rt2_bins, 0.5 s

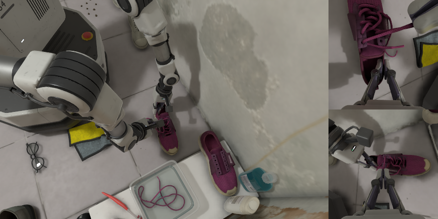R 558 -78 139, 27 64 -72, 65 -67 -36, 2. L 539 6 65, -10 -35 -93, -85 -45 26, 4. Camera 648 -360 947, -8 40 -91, 95 32 5

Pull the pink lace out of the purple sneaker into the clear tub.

0 128 128 128 128 128 128 197 128 128 128 128 128 128 254
